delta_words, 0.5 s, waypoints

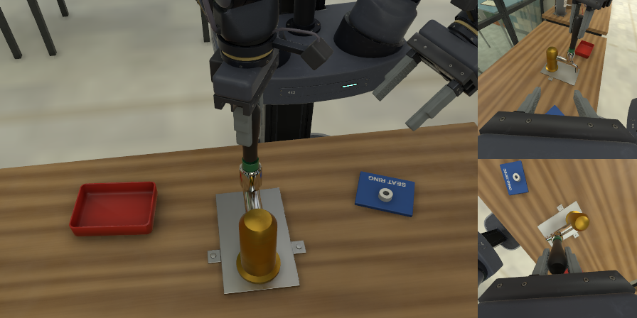R -1 427 459, 0 100 0, -36 0 -93, 30. L 218 437 508, -69 64 -33, -43 0 90, 66. Camera 658, -3 73 68, 100 4 0

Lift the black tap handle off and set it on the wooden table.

R up 4 ccw 61 close 10 L right 0
